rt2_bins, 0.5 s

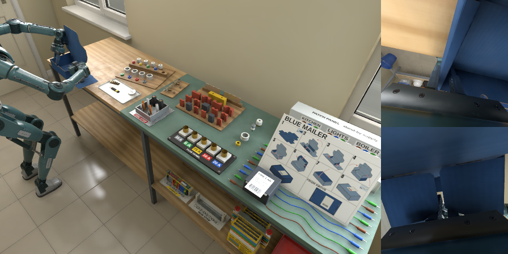R 495 -68 882, 6 98 -21, -100 5 -5, 12. L 459 101 867, -44 5 -90, -6 -100 -3, 22. Base. Camera -189 -1788 1810, 56 49 -67, 67 -75 1

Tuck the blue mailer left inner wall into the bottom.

0 128 128 128 128 128 128 222 128 129 128 130 127 129 232 128 128 128
